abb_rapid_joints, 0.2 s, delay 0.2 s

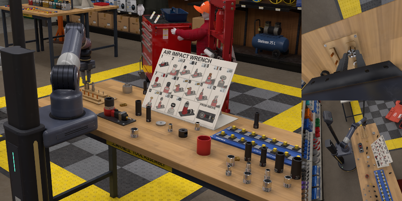R joints -44 73 34 0 74 -46, 533 452 71, 0 -1 -100, 100 -1 0, 26. Torso joints 575. Base. Camera -1069 -1582 833, 69 65 -33, 69 -73 0
MoveAbsJ [-43.7,72.6,33.6,-0.2,74.0,-45.9], vmax, fine, tool0;
g_MoveTo 25.5;
Set_torso [574.7];
Set_base [0.0,0.0,0.0];

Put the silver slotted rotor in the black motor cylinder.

MoveAbsJ [-43.7,72.8,33.7,-0.2,73.6,-46.4], vmax, fine, tool0;
g_MoveTo 0.0;
